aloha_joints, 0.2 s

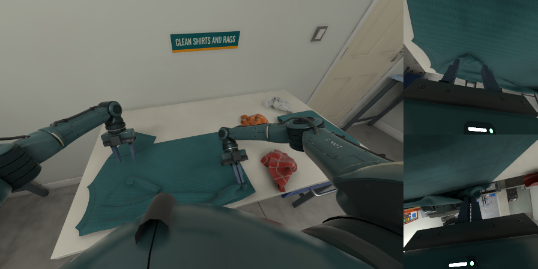R joints 65 32 -104 64 118 -111 33, 314 -237 843, -91 1 -42, 0 -100 -1, 4. L joints 74 22 -87 49 92 -102 26, 511 213 891, -44 1 -90, -1 -100 0, 50. Torso joints 448. Base. Head -14 46. Camera 108 -20 1378, 68 -17 -72, -25 -97 0
[1.288, 0.389, -1.511, 0.853, 1.606, -1.774, 0.462, 0.46, 1.126, 0.550, -1.820, 1.114, 2.053, -1.932, 0.575, 0.04, 0.448, 0.000, 0.000, 0.000, -0.249, 0.800]

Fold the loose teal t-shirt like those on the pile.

[1.288, 0.389, -1.511, 0.853, 1.606, -1.774, 0.462, 0.46, 1.150, 0.499, -1.886, 1.019, 2.090, -1.938, 0.515, 0.05, 0.448, 0.000, 0.000, 0.000, -0.248, 0.800]
